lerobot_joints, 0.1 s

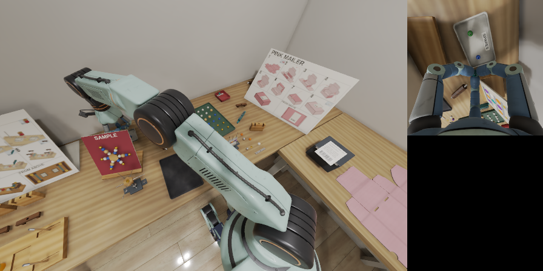R joints -30 48 44 -5 74 79, 576 339 95, 6 4 -100, 67 -74 1, 7, tips 0 -11 131, 10 6 131, -10 6 131. Torso joints 166. Base. Head -28 55. Camera 44 176 605, 51 -27 -82, -47 -88 0
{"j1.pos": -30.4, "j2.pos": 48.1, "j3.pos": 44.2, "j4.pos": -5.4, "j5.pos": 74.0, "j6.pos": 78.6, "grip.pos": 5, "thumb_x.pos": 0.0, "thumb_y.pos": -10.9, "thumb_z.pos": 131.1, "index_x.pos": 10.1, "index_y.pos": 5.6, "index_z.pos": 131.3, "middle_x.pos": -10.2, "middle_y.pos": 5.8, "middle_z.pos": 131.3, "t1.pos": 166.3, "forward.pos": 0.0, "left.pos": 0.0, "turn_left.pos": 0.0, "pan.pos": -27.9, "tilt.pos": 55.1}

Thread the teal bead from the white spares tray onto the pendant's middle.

{"j1.pos": -29.3, "j2.pos": 42.5, "j3.pos": 47.0, "j4.pos": -4.2, "j5.pos": 77.3, "j6.pos": 68.1, "grip.pos": 0, "thumb_x.pos": 0.0, "thumb_y.pos": -0.2, "thumb_z.pos": 123.8, "index_x.pos": -4.9, "index_y.pos": -3.3, "index_z.pos": 119.4, "middle_x.pos": 4.7, "middle_y.pos": -2.4, "middle_z.pos": 119.4, "t1.pos": 166.3, "forward.pos": 0.0, "left.pos": 0.0, "turn_left.pos": 0.0, "pan.pos": -27.9, "tilt.pos": 55.1}
